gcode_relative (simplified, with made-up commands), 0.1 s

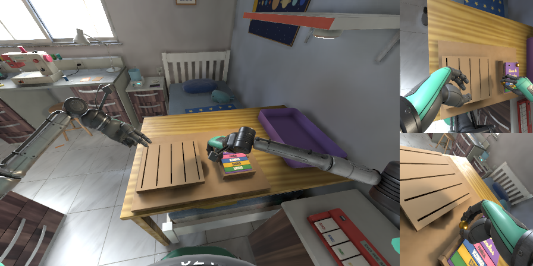R 456 -78 78, 1 -1 -100, 86 52 1, 16, tips 14 30 124, 24 61 126, 6 61 125, -9 40 59, -21 39 54. L 451 193 188, -38 -81 -45, -67 -9 73, 21, tips 11 -37 124, 21 -80 125, 4 -67 125, -10 -40 66, -22 -39 59. Base. Head -2 41. Camera 104 -2 557, 73 -2 -69, -3 -100 0

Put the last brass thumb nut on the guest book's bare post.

T1 G91 G1 X6.4 Y-2.8 Z14.4 A0.1 B0.3 C3.8 S1.9
